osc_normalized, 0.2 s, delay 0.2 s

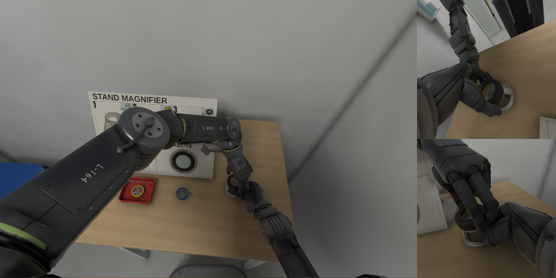R 409 -109 13, 39 66 -64, 86 -51 0, 10, tips 12 24 104, 13 56 105, 5 36 63, -8 34 55, -18 33 50. L 418 -93 58, 0 0 -100, 85 53 0, 67, tips 12 1 105, 20 -79 105, 5 -79 106, -8 -34 53, -18 -33 48. Base. Head 0 54. Camera 126 -2 709, 59 0 -81, 0 -100 0

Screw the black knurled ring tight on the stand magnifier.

[0.000, 0.000, 0.000, 0.000, 0.000, 0.000, 0.74, 0.000, 0.000, 0.000, 0.000, 0.000, 0.000, 0.000, 0.000, 0.000, 0.000, 0.000, 0.000, 0.000, 0.000, 0.000, 0.002, -0.003, 0.007, -0.016, -0.005, 0.478, -0.64, 0.000, 0.000, 0.000, 0.000, 0.000, 0.000, 0.000, 0.000, 0.000, 0.000, -0.002, 0.007, 0.000, 0.000, 0.000, 0.000, 0.000, 0.000, 0.000, 0.000]
